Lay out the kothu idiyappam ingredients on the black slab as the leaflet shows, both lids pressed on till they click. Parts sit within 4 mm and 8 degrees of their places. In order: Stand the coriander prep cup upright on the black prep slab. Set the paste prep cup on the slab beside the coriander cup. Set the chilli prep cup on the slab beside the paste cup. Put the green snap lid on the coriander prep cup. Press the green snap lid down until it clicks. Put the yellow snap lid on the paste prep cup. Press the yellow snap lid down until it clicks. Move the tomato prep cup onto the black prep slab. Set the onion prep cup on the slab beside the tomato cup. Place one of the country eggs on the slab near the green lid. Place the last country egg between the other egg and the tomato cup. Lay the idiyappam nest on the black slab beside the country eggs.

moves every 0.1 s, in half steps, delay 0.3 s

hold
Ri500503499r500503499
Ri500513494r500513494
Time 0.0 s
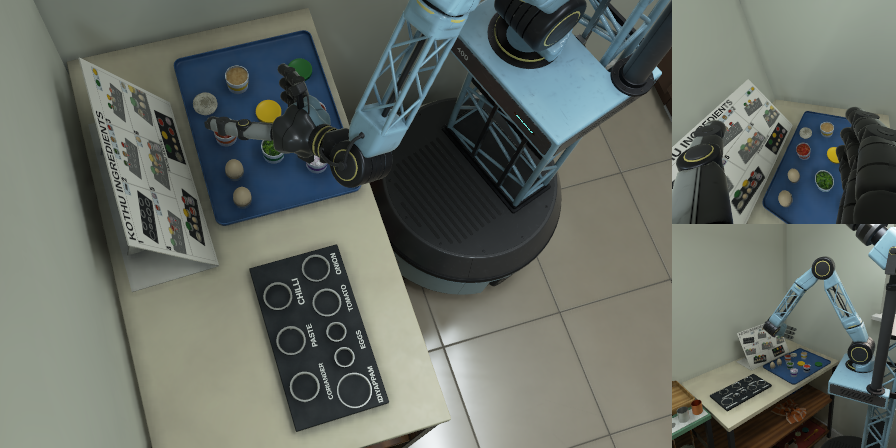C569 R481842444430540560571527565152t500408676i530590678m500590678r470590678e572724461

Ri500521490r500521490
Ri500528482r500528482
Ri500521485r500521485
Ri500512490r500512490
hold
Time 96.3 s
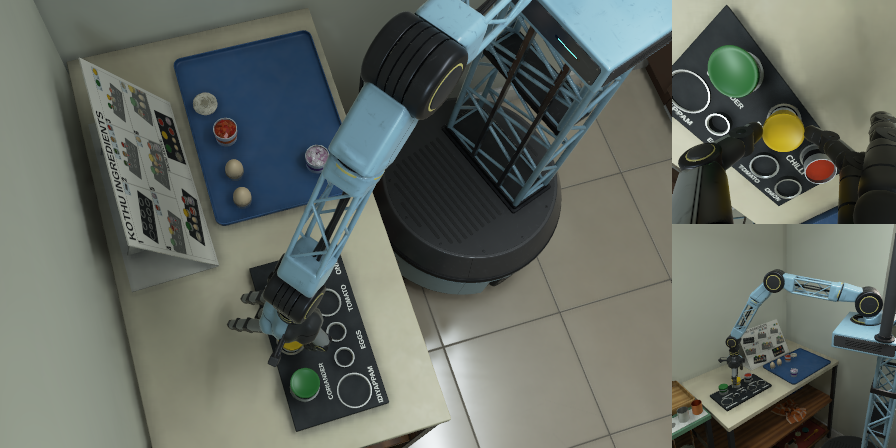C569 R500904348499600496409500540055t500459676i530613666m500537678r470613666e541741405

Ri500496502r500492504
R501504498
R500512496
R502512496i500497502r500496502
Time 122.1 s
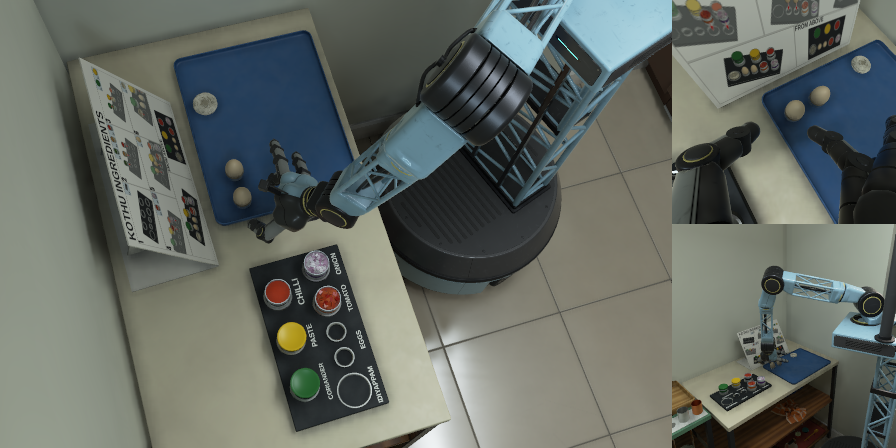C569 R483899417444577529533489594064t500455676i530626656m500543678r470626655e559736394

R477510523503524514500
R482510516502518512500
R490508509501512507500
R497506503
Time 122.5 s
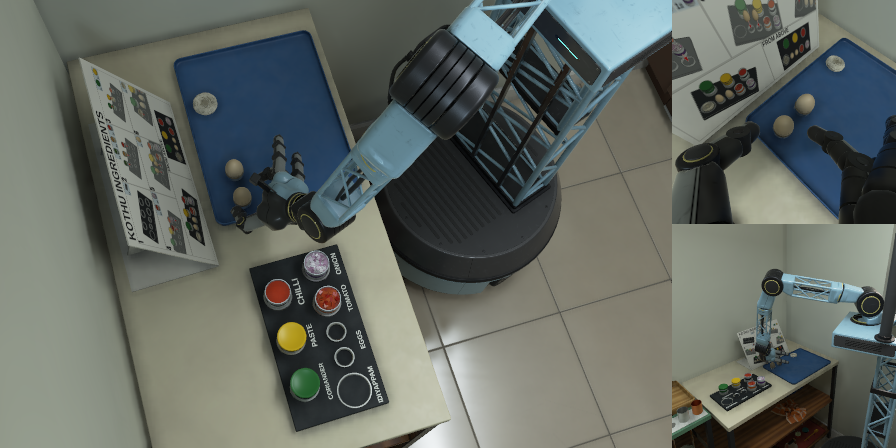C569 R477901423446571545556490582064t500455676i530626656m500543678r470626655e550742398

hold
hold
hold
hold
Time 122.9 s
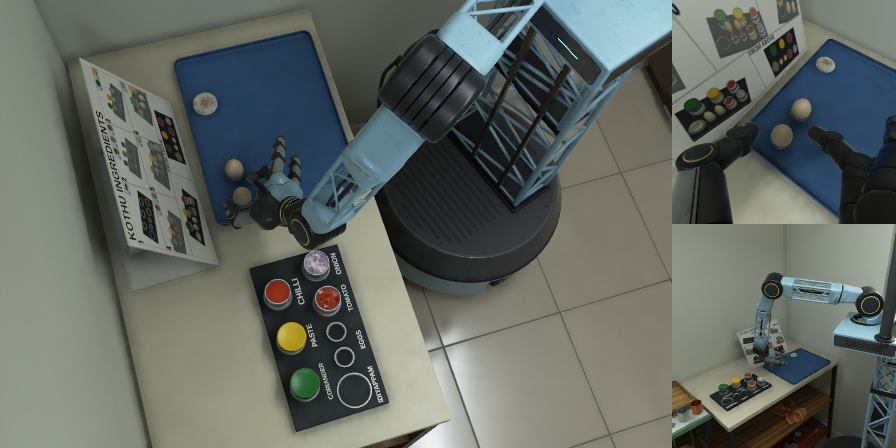C569 R475903426447567551564493576064t500455676i530626656m500543678r470626655e548747399

R498514506
R494532508
R493550512
R492554509
R495542507
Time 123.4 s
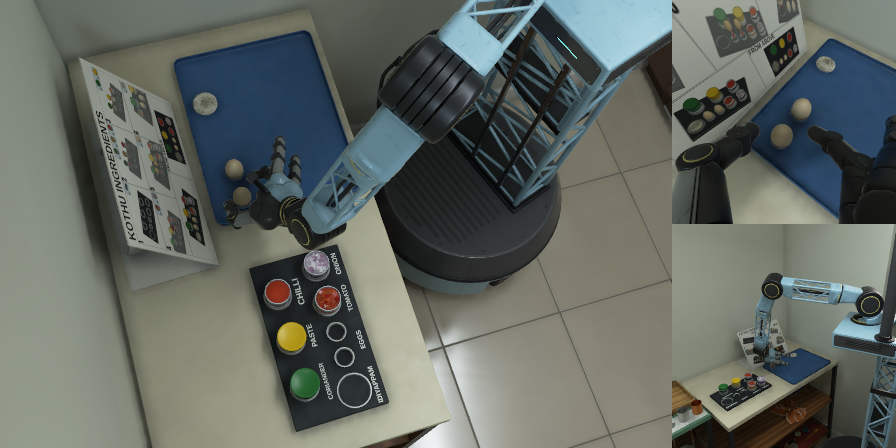C569 R475904426447567551564493576064t500455676i530626656m500543678r470626655e547748399

R499524502
R500512500
hold
R500500500
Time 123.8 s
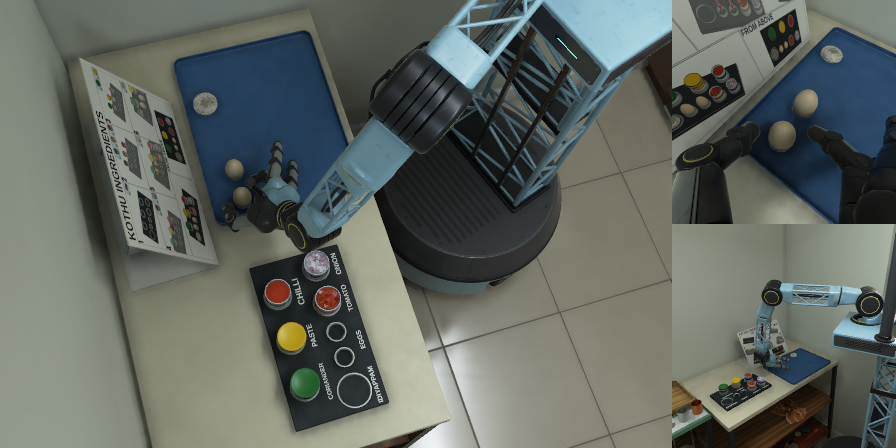C569 R473914428447567552564492576064t500455676i530626656m500543678r470626655e545757399

Re506498496
hold
hold
Rt500509500m500494500
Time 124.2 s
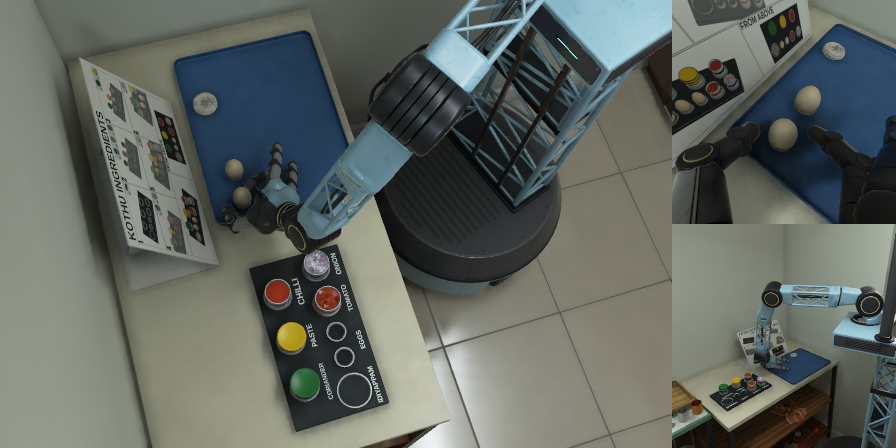C569 R473915428447567551564493576064t500455676i530626656m500543678r470626655e545759399

Rt500508500
Rt500508500
Rt500508500m500495500
Rt500508500m500495500
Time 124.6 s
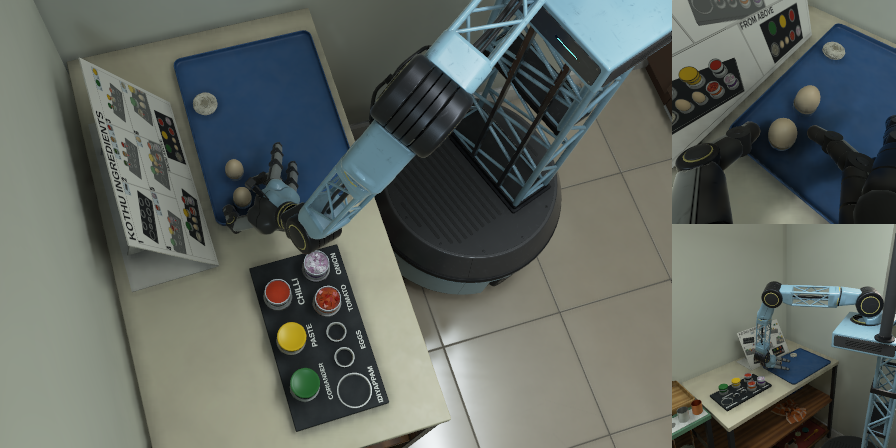C569 R473915428447567551564493576059t500458676i530626656m500541678r470626655e546759399

Rt500508500m500495500
Rm500495500
Rt500505500m500495500
Rt500506500m500495500
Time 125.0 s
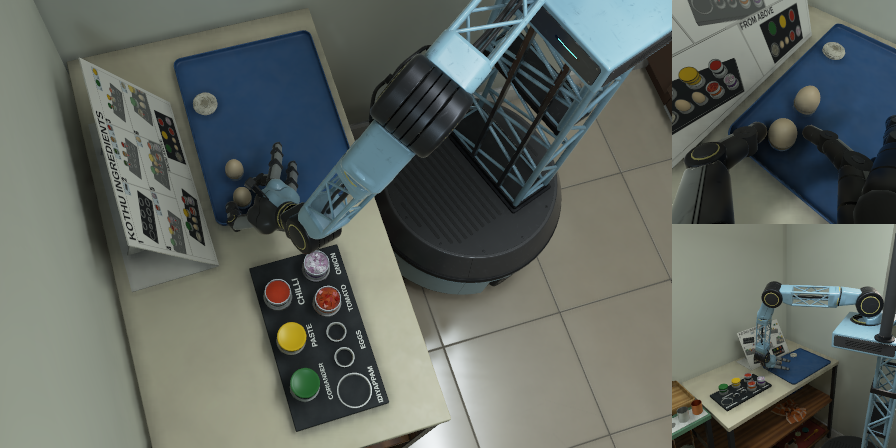C569 R473915428447567551564493576046t500466676i530626656m500535678r470626655e546759399

Rt500507499m500496500
Rt500507498m500496499
Rt500507498m500493499
R500498500t500506497m500492498
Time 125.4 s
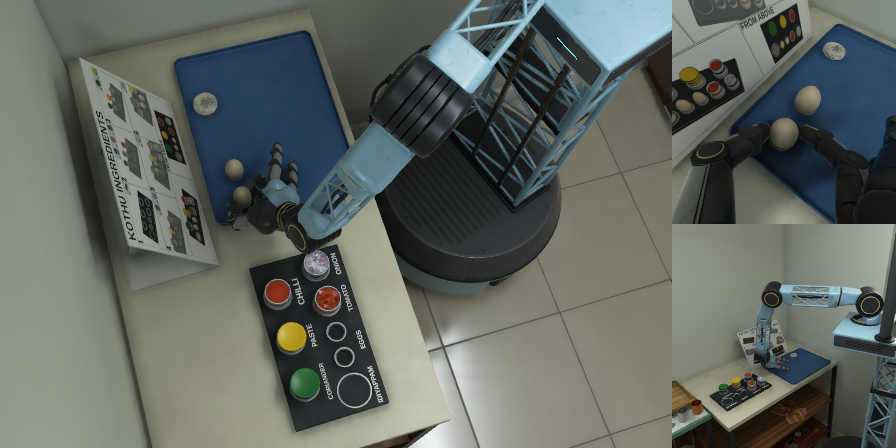C569 R473915428446567551564493576036t500470676i530626656m500530678r470626655e546759399

R500486500t500504497
R500472500t500503497
R502452494t500502498
R506442492t500501500
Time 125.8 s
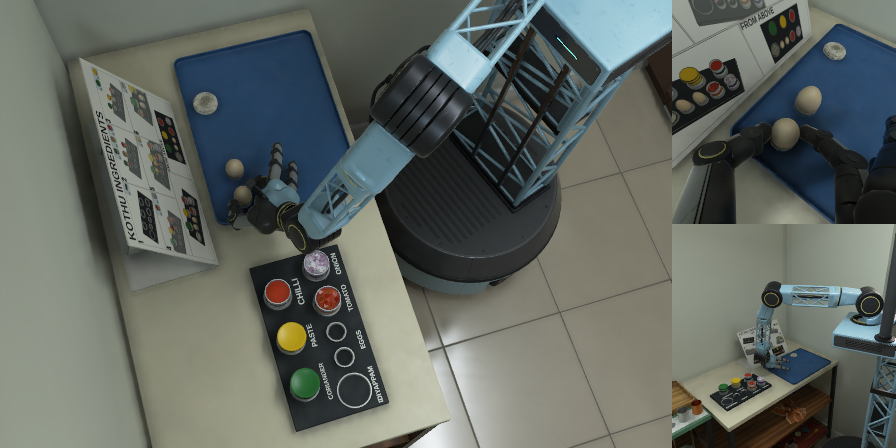C569 R473915428447567551564493576034t500473676i530626656m500530679r470626655e546759399

R507446488
R508464491
R505482493
R502494496500500500500
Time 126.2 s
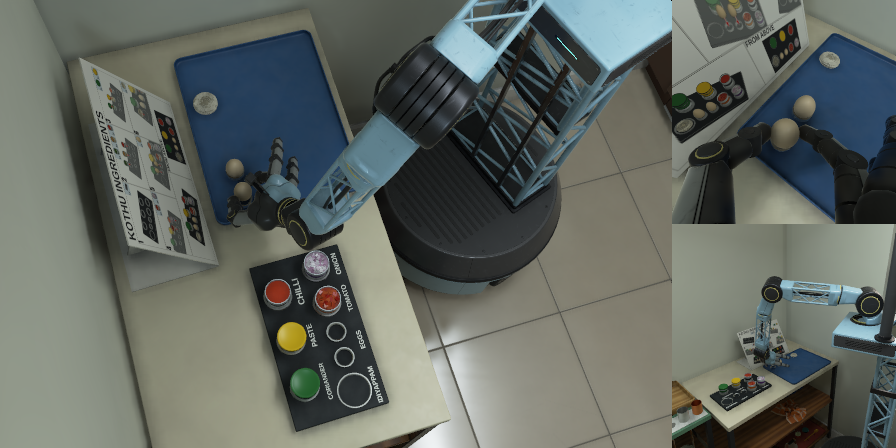C569 R474906427446567551564493577034t500471675i530626656m500529679r470626655e547750399

hold
hold
R506490492
R514480478500498500500e520482489
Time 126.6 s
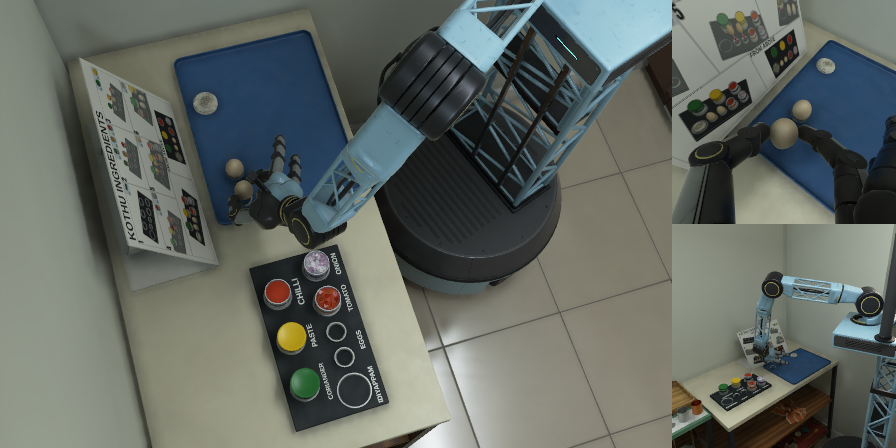C569 R475901425446567551564493577035t500470675i530626656m500528678r470626655e548745399

R530476456500494500500
R543478434500490500500
R551480420500488500500
R555482412501488498500
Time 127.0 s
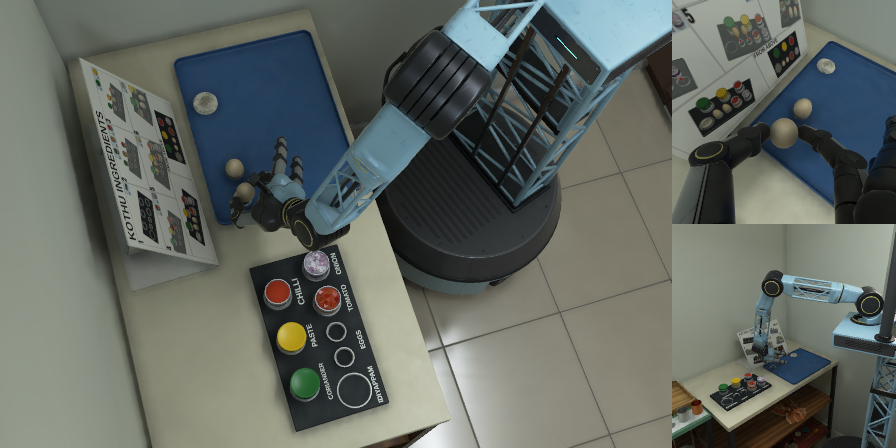C569 R477899422446567550563493577035t500470675i530626656m500528678r470626655e549743398

R557488411501488498500
R556490409500486500500e550490475
R559494408498486499500e553498472
R558494409500488500500e550500475
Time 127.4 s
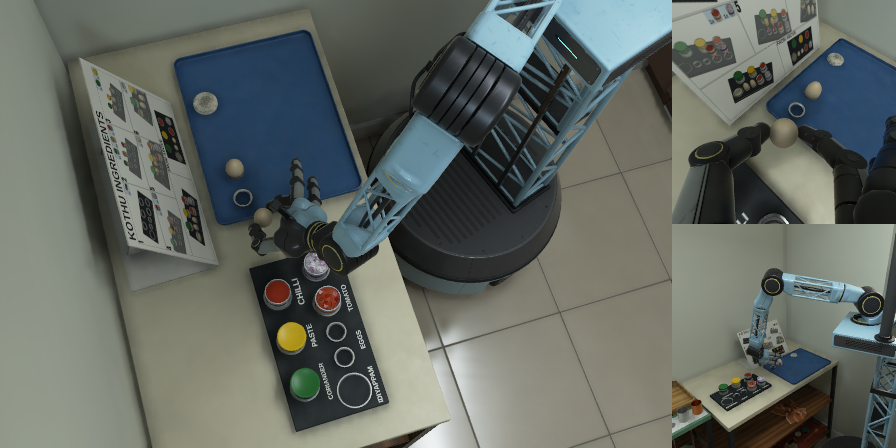C569 R487895405442568545556492583035t500470675i530626656m500528678r470626655e558739394

R555496410500488500500
R556500409500486500500
R558502409499486502500
R558504409499486502500
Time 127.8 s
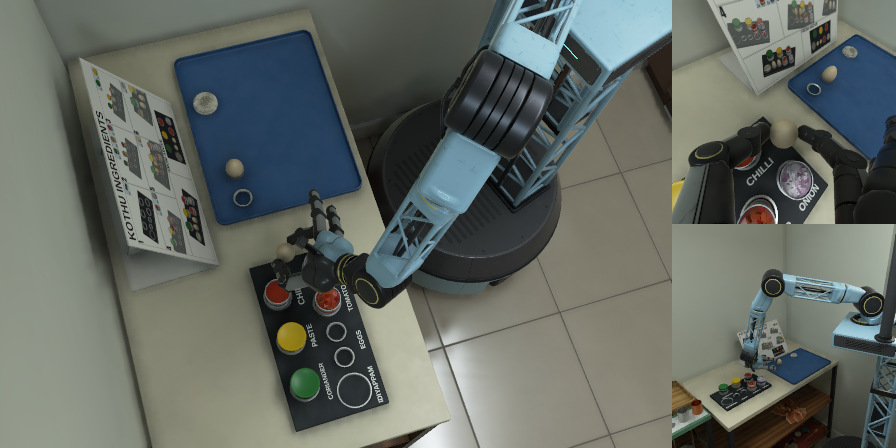C569 R500893386438568540548492587035t500470675i530626656m500528678r470626655e568738388

R557508411500486500500e546522478
R557512411500486500500
R558516409499486502500
R555520412499488502500
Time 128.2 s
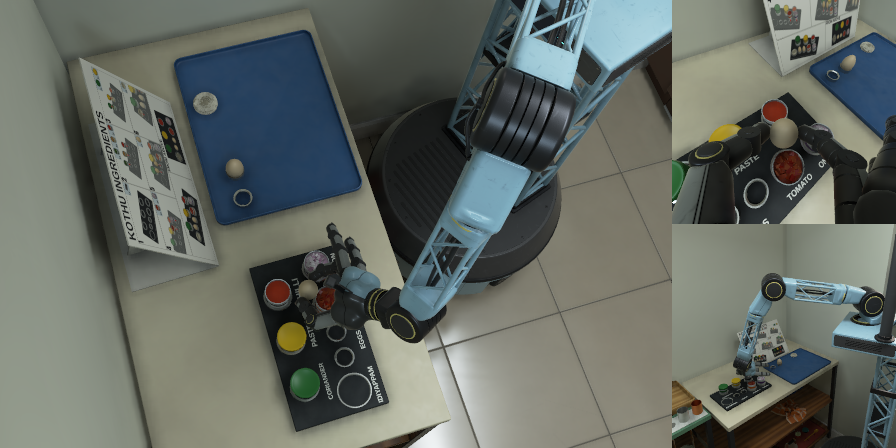C569 R513894364434568533538492592035t500470675i530626656m500528678r470626655e579742383

R551530422500488500500
R542536431500488500500
R530538454
R516532477499496502500
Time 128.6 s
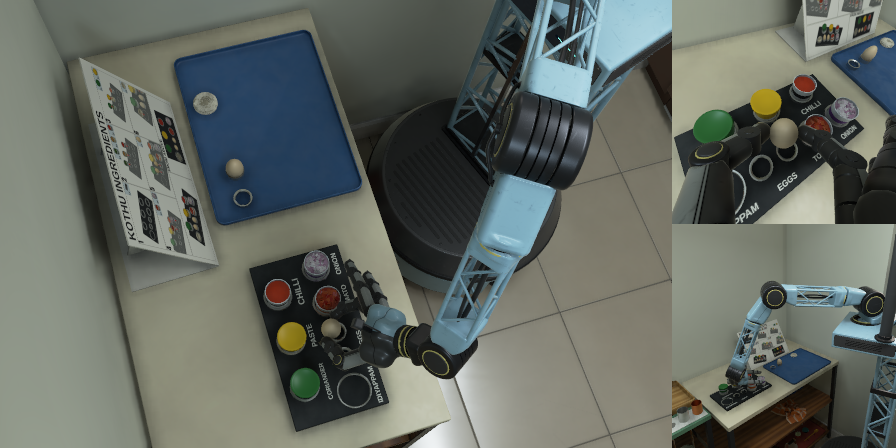C569 R523898348432567528531492595035t500470675i530626656m500528678r470626655e585748380

R503518493
hold
R499500502
hold
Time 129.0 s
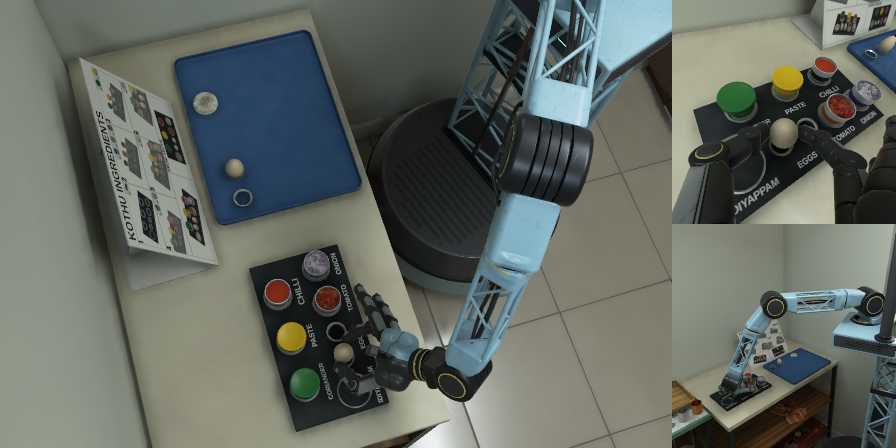C569 R529905339430567525527492596035t500470675i530626656m500528678r470626655e589758378

hold
hold
R506510502498500499500e512502498
R509520504496500498500
R509526504
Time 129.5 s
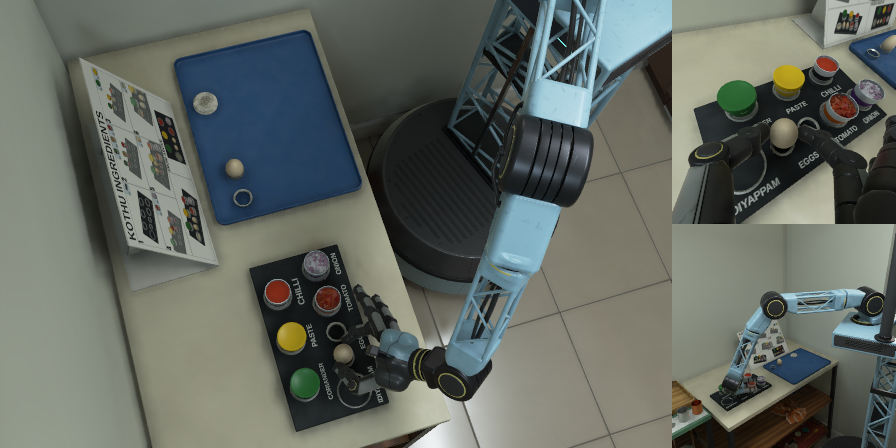C569 R528905339430567525526492596035t500470675i530626656m500528678r470626655e589759378

R501522503
R499522502
R500518500
hold
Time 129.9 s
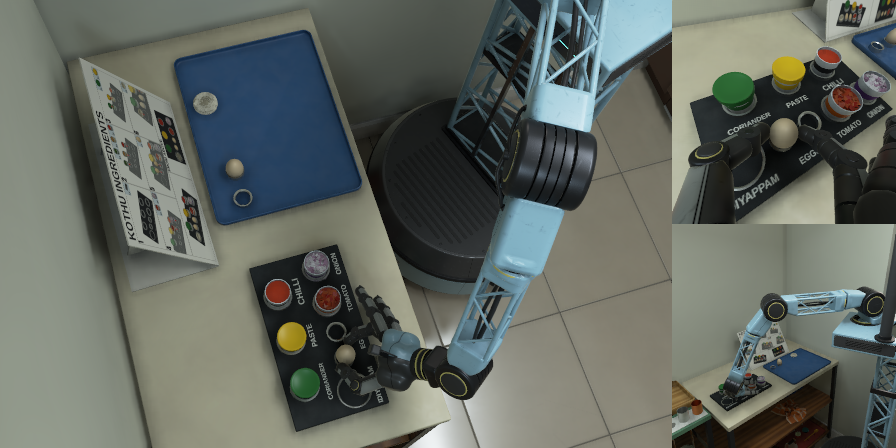C569 R530909339430568524526493596035t500470675i530626656m500528678r470626655e591761378

hold
hold
Rt500492500m500505500
Rm500504500
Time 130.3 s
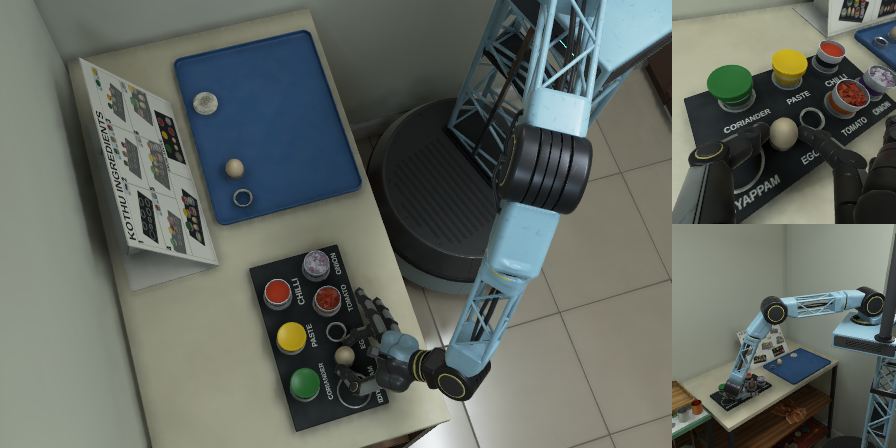C569 R530912339430568524526494596034t500470675i530626656m500528678r470626655e591765378

hold
Rt500492500m500505500
R500500500t500495500m500505500
Rt500497500m500505500
Rm500505500
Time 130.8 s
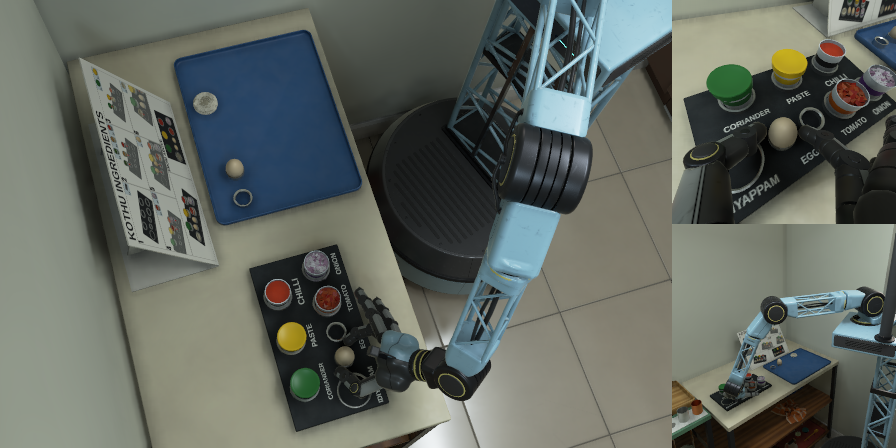C569 R530912340430568524526494596044t500463676i530626656m500531678r470626655e591764378

hold
hold
hold
hold
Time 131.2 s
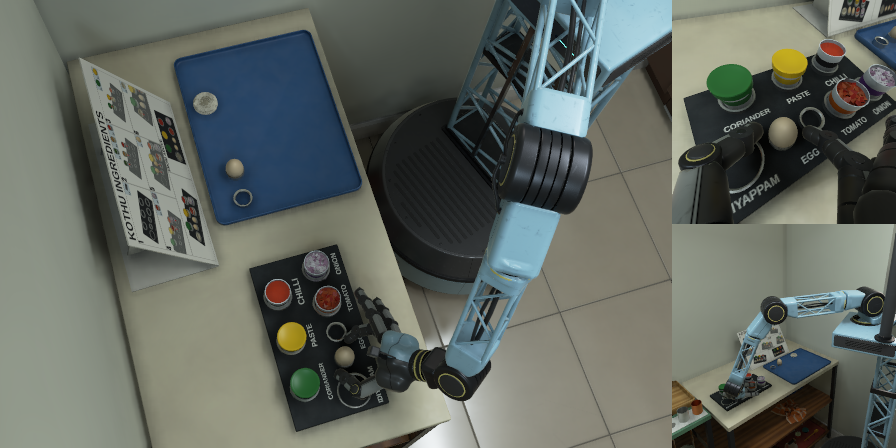C569 R530912339430568524526494596054t500459676i530626656m500537678r470626655e591765378

R499484502
R499462502
R495436507500498500500
R490422519501496498500
R472438551502488496500
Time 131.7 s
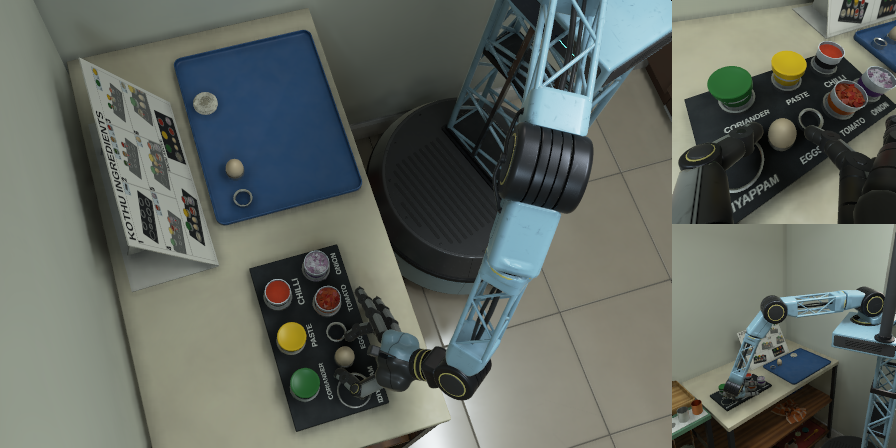C569 R530910340430568523526494596056t500459676i530626656m500538678r470626655e591764378

R455464581500480494500e493420512
R444482600501474494500e502432512
R447486599500474494500e505448509
R455492592502478494500e514468504
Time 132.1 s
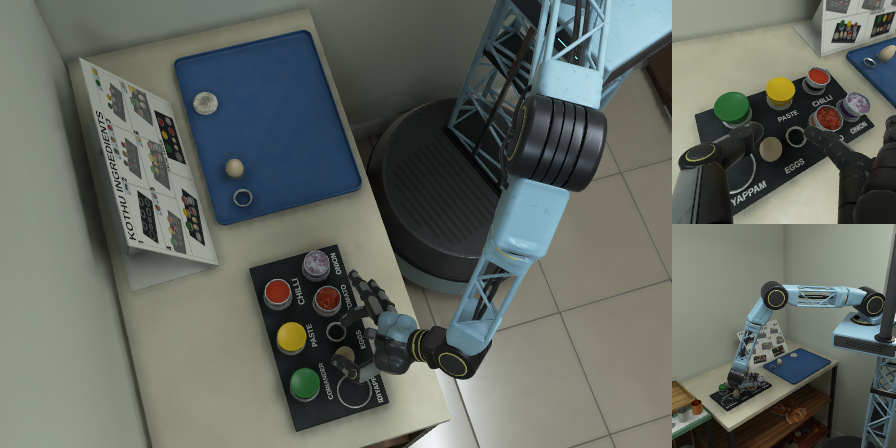C569 R526898347430569519520493598056t500459676i530626656m500538678r470626655e590747379

R458494578502480496500e520486498
R464496569502482496500e506492501
R465496568502484496500e472486510
R464498569501484498500e432484523
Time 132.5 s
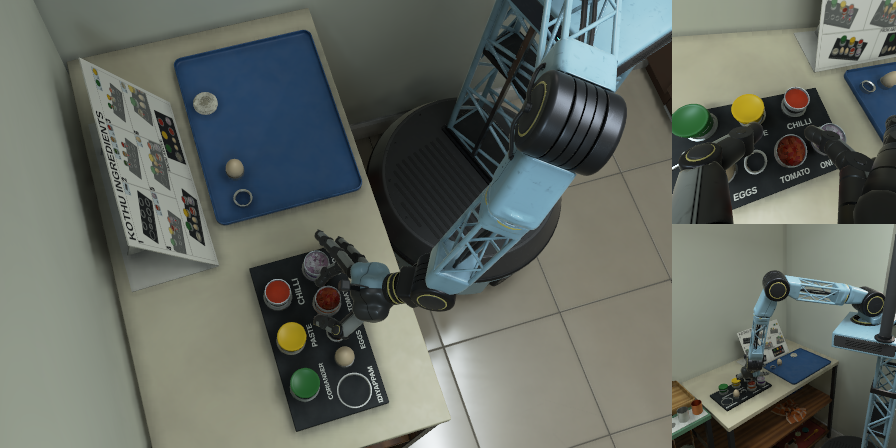C569 R515895366430572506501493600056t500459676i530626656m500538678r470626655e591736381

R463500567499484497500e415482531
R461500571499482497500e408484537
R459498576499478497500e398484546
R453500585499476497500e388490555
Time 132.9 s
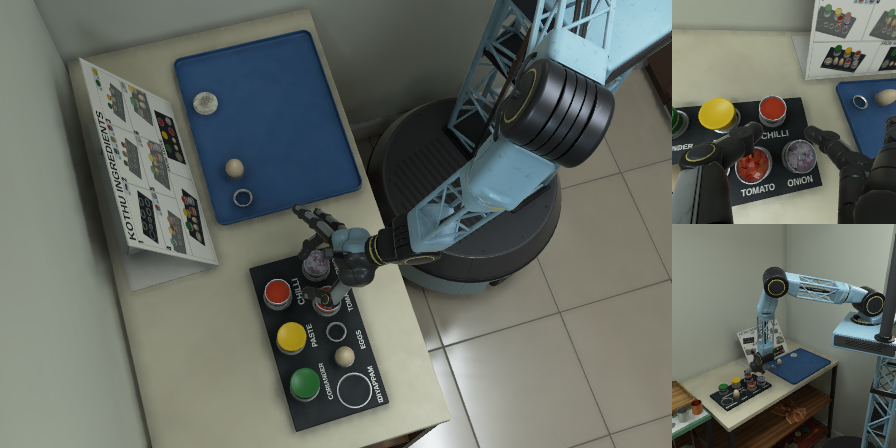C569 R508895380431573498489492599056t500459676i530626656m500538678r470626655e586733383

R448502593498474499500e379496566
R444502600498472499500e375504575
R443504604496472498500e379510581
R443504604496472500500e383516587
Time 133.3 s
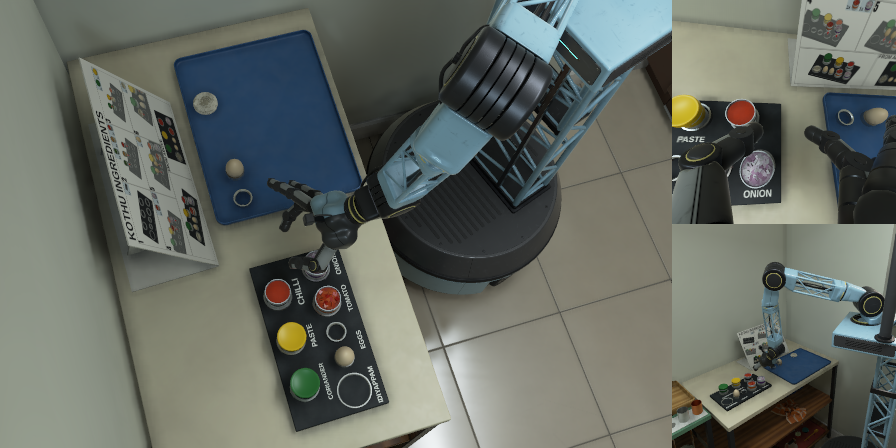C569 R499895396434574487473493596056t500459676i530626656m500539678r470626655e566730392

R445508605497472501500e390522590
R443508604497470501500e402526589
R442512606497470503500e408534589
R443514604497472503500e418538587
